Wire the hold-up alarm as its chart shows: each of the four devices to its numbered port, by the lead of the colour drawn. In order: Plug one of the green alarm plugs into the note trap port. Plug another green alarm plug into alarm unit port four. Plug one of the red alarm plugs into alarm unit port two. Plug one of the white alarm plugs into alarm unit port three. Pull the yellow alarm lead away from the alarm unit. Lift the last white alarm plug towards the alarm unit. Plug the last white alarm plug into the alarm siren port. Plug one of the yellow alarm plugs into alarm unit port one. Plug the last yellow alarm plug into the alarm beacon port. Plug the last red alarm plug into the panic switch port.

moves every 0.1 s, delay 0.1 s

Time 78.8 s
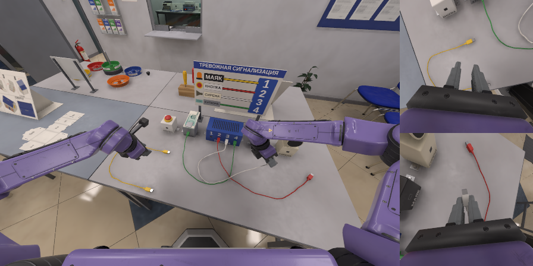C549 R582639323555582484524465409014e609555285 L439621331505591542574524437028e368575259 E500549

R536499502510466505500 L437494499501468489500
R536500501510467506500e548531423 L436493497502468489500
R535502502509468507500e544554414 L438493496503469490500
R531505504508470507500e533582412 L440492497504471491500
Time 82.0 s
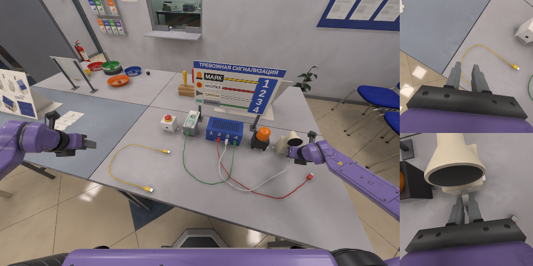C549 R614651343513587548597500474014e632588238 L386614332493586550599500514028e366578225 E500549

R503500510e502472515
R504500512e501469518 L500501502
R504500513e498469517
R504500511
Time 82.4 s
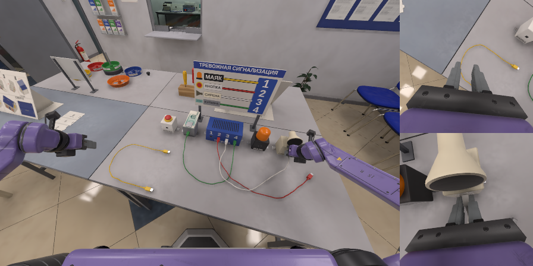C549 R615651345512587548597500474014e633578244 L386615332493586550599500514028e366578225 E500549

hold
R504500511
hold
L501501504
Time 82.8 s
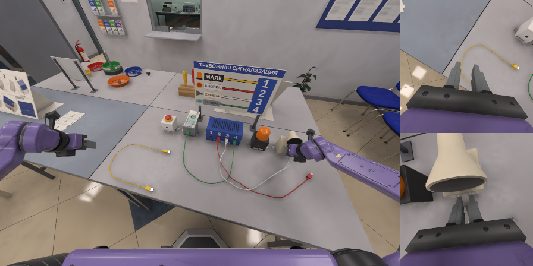C549 R615651345512588547597500474014e633575246 L386614332493586550599500514028e366578226 E500549

hold
R504500510 L501502505
R502500505
R501500500e500539481
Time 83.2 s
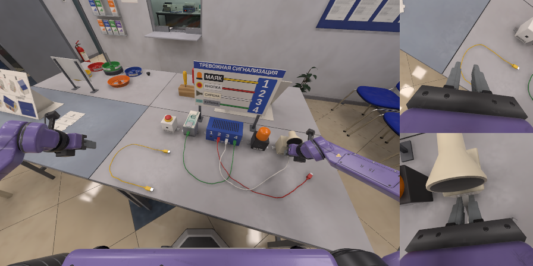C549 R615651345512588547597500474014e633574246 L386614332493586550599500514028e366578226 E500549

R500500499e499536482
Re499519489
hold
R500500500 L500500501
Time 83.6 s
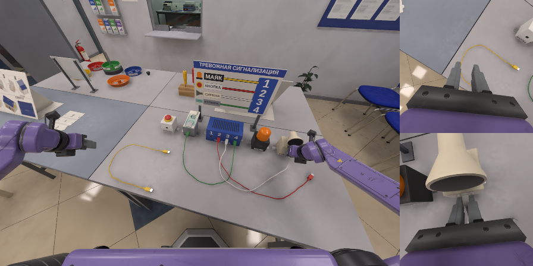C549 R615651343513587548597500474014e632585239 L386614332493587550599500514028e365578225 E500549

R500500500500500500500
hold
hold
hold
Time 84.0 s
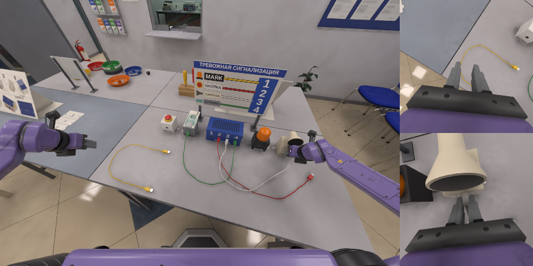C549 R615651343513587549597500474014e633585238 L386615332493587550599500514028e365578225 E500549

R500500499500501500517 L500500499
hold
R500500499500500500500
R500500500 L499500499
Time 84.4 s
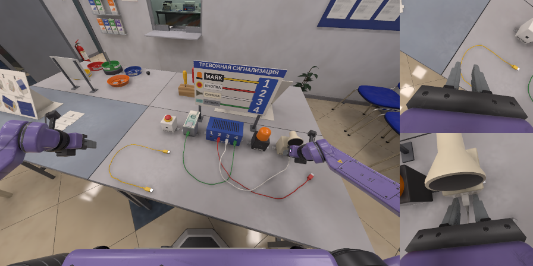C549 R615651343513586548596500474031e633585238 L386615332493587550599500514028e365578225 E500549

R499496499 L502501501500502500512
R498490495 L508503504500506500500
R495477487500499500500 L519507510499513500500
R493460478500497500500 L530512515499523500500
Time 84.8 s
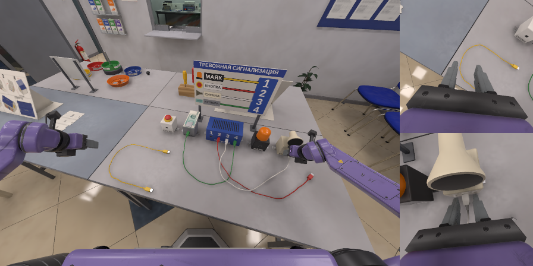C549 R614649343513587548597500474031e633587237 L387615332494587550599500512040e365578225 E500549

R492447471500496500508 L538515519499530500500
R491439468500494500500 L540515519499535500500
R490440469499493500500 L539515518499536500500
R490445472499493500500 L537514517499536500500
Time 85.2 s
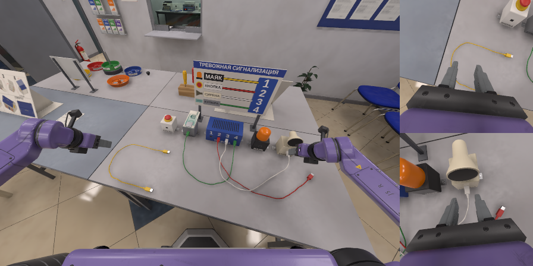C549 R612634334510586550598501478039e630596227 L398619338509587548598500481040e365577233 E500549

R492456478499495499500 L536514516499536500500
R494469484 L535513516499536500500
R496481491499499500500 L534513515499536500500
R498490496 L534513514500536500500
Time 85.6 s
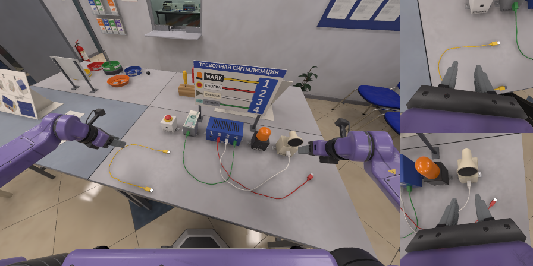C549 R609616326508586550599500485039e629597223 L412625344529588536578500437040e366576248 E500549

R499496499 L533513514500536501500
L533514514500535501500e512502543
L533514514500535501500e515503545
L534515513500536501500e518504545
